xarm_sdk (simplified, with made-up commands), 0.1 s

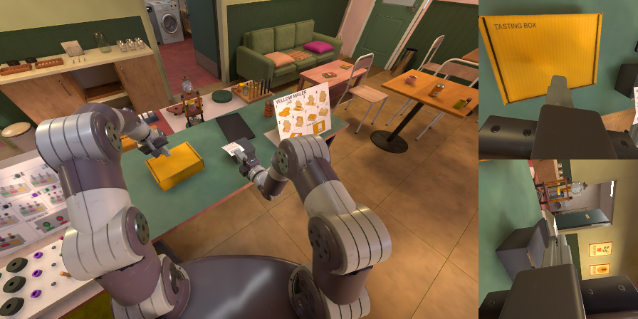R 544 6 129, 84 53 -6, 5 4 100, 0. L 528 302 150, 30 -18 -94, 39 -87 30, 0. Base. Head 0 49. Camera 21 1 686, 66 0 -75, 0 -100 0
right.set_servo_cartesian([544.1, 6.0, 129.3, 93.7, 0.3, 122.3])
right.set_gripper_position(2)
left.set_servo_cartesian([528.1, 301.5, 150.2, 162.4, -11.1, 27.7])
left.set_gripper_position(0)
base.move(0.0, 0.0, 0.0)
head.move(0.0, 48.7)

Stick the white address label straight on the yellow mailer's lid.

right.set_servo_cartesian([541.0, 63.0, 132.5, 94.1, 0.0, 124.0])
right.set_gripper_position(0)
left.set_servo_cartesian([531.1, 358.3, 151.1, 163.2, -12.7, 35.0])
left.set_gripper_position(8)
